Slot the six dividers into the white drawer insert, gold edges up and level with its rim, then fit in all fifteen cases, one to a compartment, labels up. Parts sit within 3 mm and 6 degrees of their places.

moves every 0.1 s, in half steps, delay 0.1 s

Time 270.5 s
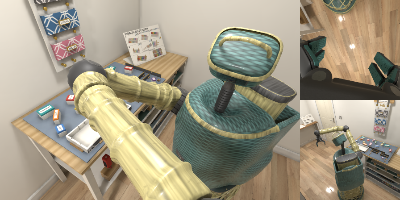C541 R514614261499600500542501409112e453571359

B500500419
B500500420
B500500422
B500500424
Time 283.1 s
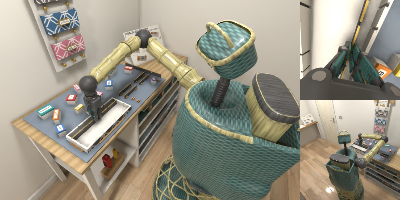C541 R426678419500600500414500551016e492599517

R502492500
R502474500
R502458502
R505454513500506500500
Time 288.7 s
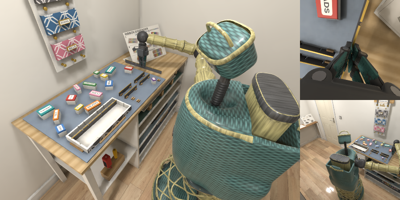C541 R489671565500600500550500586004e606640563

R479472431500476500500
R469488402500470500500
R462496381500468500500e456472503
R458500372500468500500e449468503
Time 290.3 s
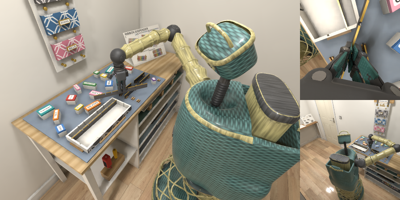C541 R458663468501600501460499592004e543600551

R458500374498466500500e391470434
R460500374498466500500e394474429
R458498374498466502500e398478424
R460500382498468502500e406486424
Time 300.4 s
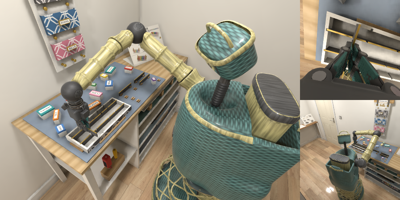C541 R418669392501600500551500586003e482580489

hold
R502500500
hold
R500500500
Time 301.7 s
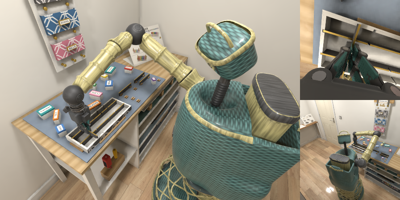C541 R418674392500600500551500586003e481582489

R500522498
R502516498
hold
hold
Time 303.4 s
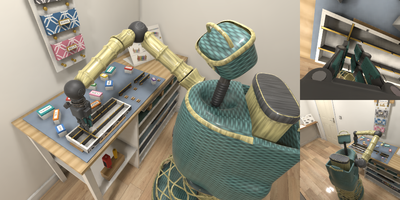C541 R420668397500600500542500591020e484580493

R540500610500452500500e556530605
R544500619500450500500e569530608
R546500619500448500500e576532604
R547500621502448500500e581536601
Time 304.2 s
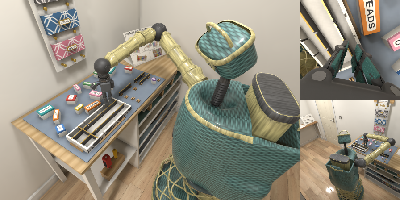C541 R440667448500600500467500594020e517594536

R547500621502448500500e601550570
R544500617502448500500e597552561
R539500602502448500500e586544547
R531500585502452498500
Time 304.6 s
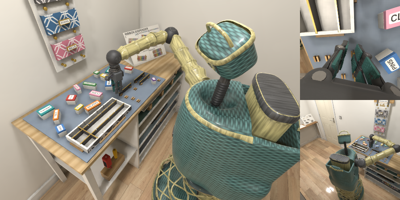C541 R451668474499600500433500575020e540604552

R524504564502460498500
R516506546502468500500
R510504527502480500500
R505500511
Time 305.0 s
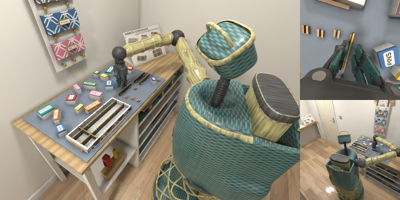C541 R456669487500600500415500553020e553611557

R500500502500498500500
hold
hold
hold
hold
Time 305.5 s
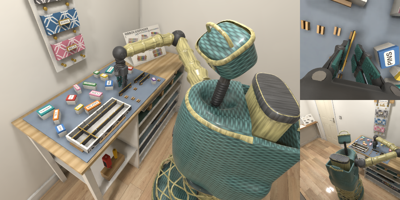C541 R456669488500600500414500551020e554611558

R500516500
R500536500
R500542500
R502538498502500500500
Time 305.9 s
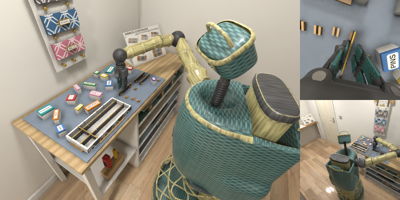C541 R456674488500600500414500551020e554613558

R502526498
R500512498500500500480
R500506500
hold
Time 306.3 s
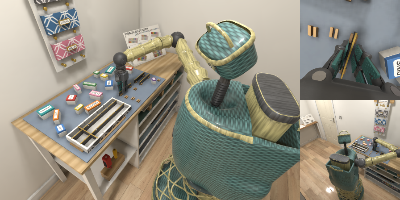C541 R456679488500600500414500551014e553614558

hold
hold
hold
R500480498
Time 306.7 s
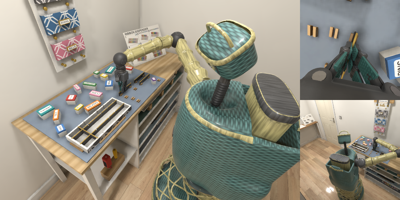C541 R456679488500600500414500551003e553614558

R500456498
R499438496500498500500e501484496
R498432490500494500500e497482495
R491448469500484500500e477474487
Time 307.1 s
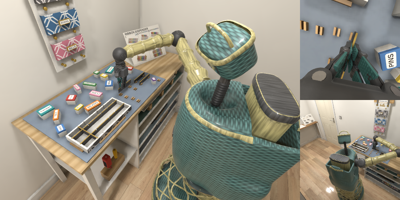C541 R456669488500600500413500550004e554612558

R484470444500472500500e457476483
R475488415502460500500
R471496396500452500500
R469500384500448500500
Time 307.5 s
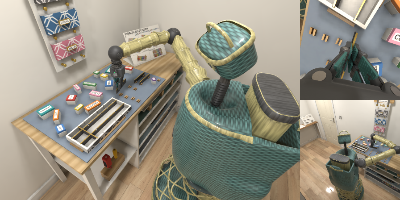C541 R452663473500600501404500527004e544606554

R468500380498446500500e401478448
R467500378498446500500e400484444
R467500378498446500500e403486439
R469500378498446500500e403488431
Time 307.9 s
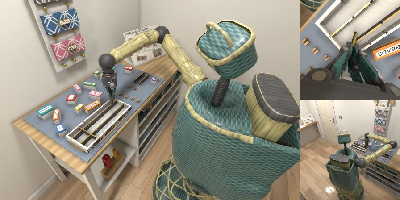C541 R444663447501600501401501486004e522600542

R467500378498448500500e406490426
R468500380498446502500e410494423
R466500382498446502500e413500421
R470500392498446500500
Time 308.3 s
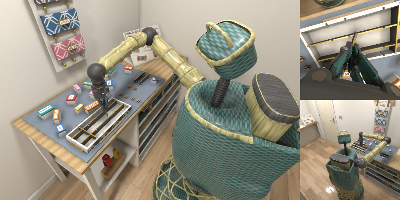C541 R437663420500600501415501447004e501598526

R473500404498448500500
R479506423498454502500
R483514442498462502500
R490522461498474500500
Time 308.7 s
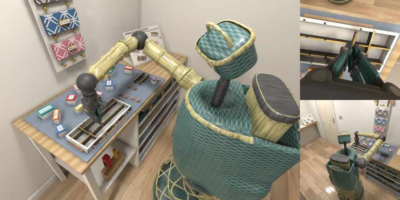C541 R432664402501600501437501422004e486598510

R493526479500484500500
R496520491
R500508498
hold
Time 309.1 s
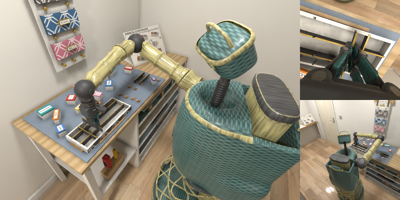C541 R430669396500600501449501414004e481601505

hold
hold
R502502500
R504504499
hold
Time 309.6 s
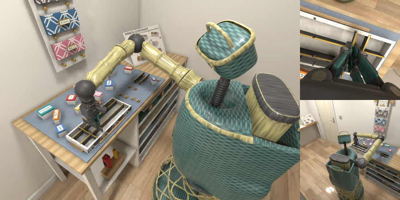C541 R430669397500600501449501414004e481601505

R500502500
R500504500
R500508500
R500516500
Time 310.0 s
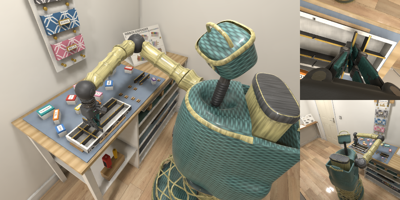C541 R431670397500600501449501414004e481602505

R502524500
R502528500
R500526500
R500522502
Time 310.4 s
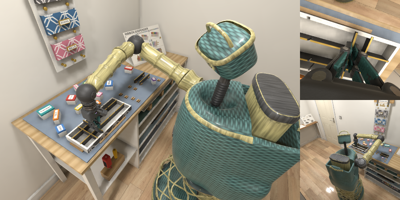C541 R431675397500600500449500414004e480604506

R500516502
R502508500
R502504500
hold
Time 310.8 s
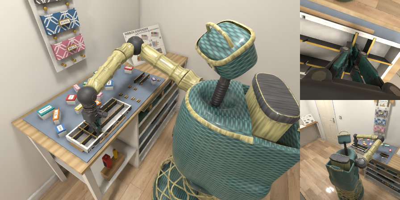C541 R431678397500600500449500414004e479605506

hold
R500498502500500500510
R500498500500500500508
R500496500
R500492500
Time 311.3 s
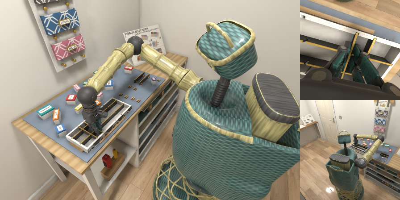C541 R431678397500600500449500414016e480605506

R500474500e502496502
R500458502500502500500
R507456515500508500500
R513464532500516500506
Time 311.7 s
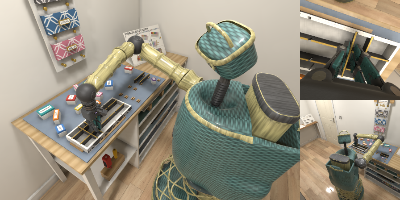C541 R431673397500600500448500414014e480604506

R524480562500524500500
R532494589500532500500
R540498608500536500500
R544500617500536500500
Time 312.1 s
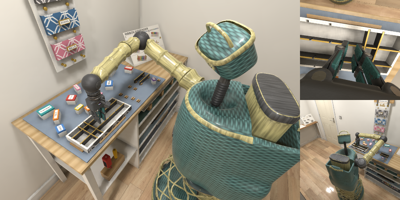C541 R435668407500600500437500423020e491600517

R545500621502536498500e595514590
R545500621502536498500e598520585
R545500621502534500500
R545498621502534500500
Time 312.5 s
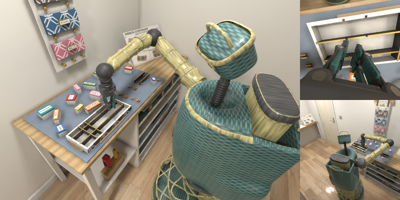C541 R446668436500600500416500446020e512603537

R545498621500536498500
R545500621500536498500e614532561
R545500621502536500500e612538553
R545500621502536500500e612540545
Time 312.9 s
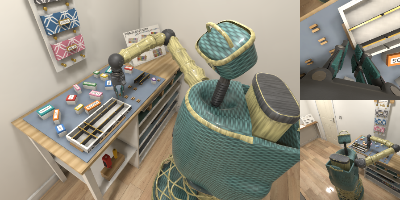C541 R456667463500600499404499471020e538608552

R545500621502536498500
R545500621502536498500
R543500622502536500500
R543500622502536500500
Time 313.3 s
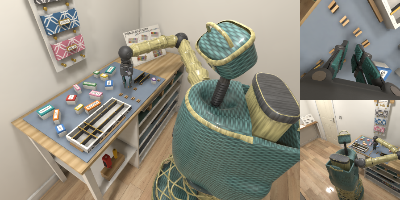C541 R466668490500600499400500498020e564618561

R542498620502534500500
R542498616502536500500
R539498602502536498500
R531500585502534498500
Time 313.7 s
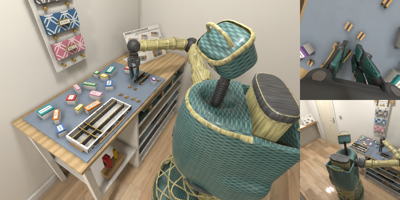C541 R476668516499600499403499525020e586628564

R522502565504532499500
R516506546504528499500
R508504527502518500500
R503500512502508500500
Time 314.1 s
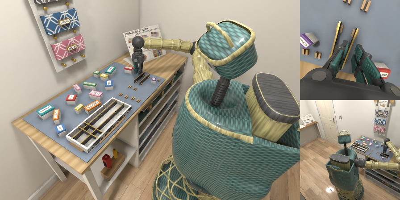C541 R482668531500600500412500548020e596633564

hold
hold
R500500500500500500500
R500500500
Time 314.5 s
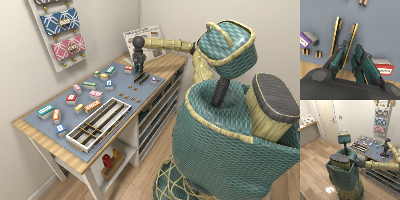C541 R482668533500600500414500551020e597634564

R500508498
R499526496
R499538496
R500540498
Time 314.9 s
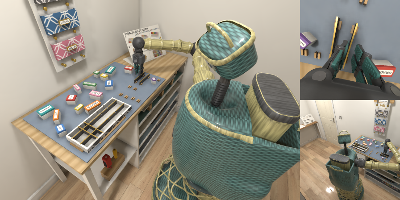C541 R482671533500600500414500551020e597634564

R500532498
R500518498
R500508498500500500480
R500504498
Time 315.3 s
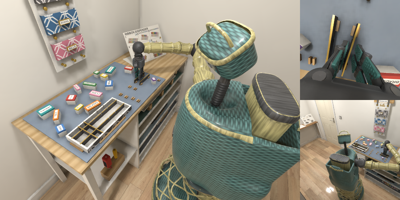C541 R482678533500600500414500551020e598636564

hold
hold
hold
hold
